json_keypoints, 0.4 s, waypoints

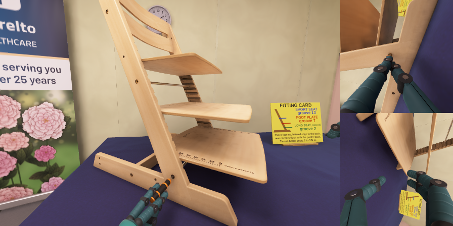R 492 -389 239, 83 25 -49, 47 15 87, 46, tips 0 -32 145, 12 31 147, -12 31 146. L 531 27 66, 87 -48 6, -4 -20 -98, 0, tips 0 -10 149, 12 -16 157, -12 -36 158. Base. Head 0 9. Camera 200 0 360, 99 0 -15, 0 -100 0
{"right": {"points": [392.2, -419.7, 298.5, 476.4, -394.4, 210.4, 507.4, -384.2, 267.8], "thumb": [0.0, -32.1, 145.2], "index": [11.5, 31.0, 146.6], "middle": [-11.5, 31.1, 146.4]}, "left": {"points": [426.1, 85.0, 58.5, 530.3, 24.8, 56.1, 531.2, 28.8, 75.7], "thumb": [0.0, -10.2, 148.8], "index": [11.5, -16.2, 157.0], "middle": [-11.5, -36.2, 157.5]}, "base": [0.0, 0.0, 0.000], "head": [-0.002, 0.150]}

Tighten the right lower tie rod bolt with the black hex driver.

{"right": {"points": [392.8, -420.1, 298.0, 476.9, -394.8, 209.9, 508.0, -384.6, 267.2], "thumb": [0.0, -32.2, 145.2], "index": [11.5, 30.9, 146.7], "middle": [-11.5, 31.3, 146.7]}, "left": {"points": [430.9, 85.1, 60.2, 536.2, 26.7, 57.2, 536.4, 29.6, 77.0], "thumb": [0.0, -44.7, 123.3], "index": [11.5, -26.8, 157.5], "middle": [-11.5, 29.7, 136.4]}}
